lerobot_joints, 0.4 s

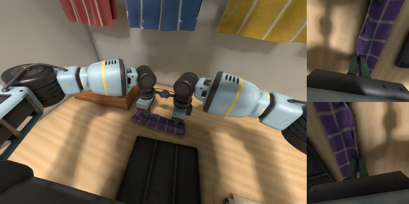R joints 117 15 -92 84 88 -87 -13, 527 -28 16, -4 1 -100, 99 -12 -4, 9. L joints 121 27 -98 88 93 -83 -35, 545 117 15, -5 -1 -100, -99 12 5, 8. Torso joints 342. Base. Head 12 45. Camera 214 17 445, 69 15 -71, 21 -98 0
{"right_j1.pos": 116.8, "right_j2.pos": 14.6, "right_j3.pos": -92.0, "right_j4.pos": 84.3, "right_j5.pos": 88.3, "right_j6.pos": -86.9, "right_j7.pos": -13.3, "right_grip.pos": 9, "left_j1.pos": 121.0, "left_j2.pos": 26.6, "left_j3.pos": -97.9, "left_j4.pos": 88.4, "left_j5.pos": 92.6, "left_j6.pos": -82.6, "left_j7.pos": -35.1, "left_grip.pos": 7, "t1.pos": 341.5, "forward.pos": 0.0, "left.pos": 0.0, "turn_left.pos": 0.0, "pan.pos": 12.1, "tilt.pos": 44.9}

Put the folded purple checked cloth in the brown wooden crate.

{"right_j1.pos": 116.6, "right_j2.pos": 14.9, "right_j3.pos": -92.1, "right_j4.pos": 85.5, "right_j5.pos": 88.0, "right_j6.pos": -86.7, "right_j7.pos": -12.4, "right_grip.pos": 4, "left_j1.pos": 120.7, "left_j2.pos": 27.0, "left_j3.pos": -98.1, "left_j4.pos": 89.4, "left_j5.pos": 92.3, "left_j6.pos": -82.6, "left_j7.pos": -34.8, "left_grip.pos": 8, "t1.pos": 341.2, "forward.pos": -0.2, "left.pos": 0.1, "turn_left.pos": 0.0, "pan.pos": 12.0, "tilt.pos": 45.0}
